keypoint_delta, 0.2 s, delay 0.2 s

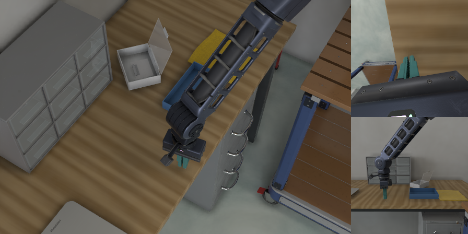R 40 1302 748, 0 100 0, -93 0 37, 4. Camera 1337, 1 82 57, 100 -1 0

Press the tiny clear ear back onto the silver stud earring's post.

R505504495504500498496501501
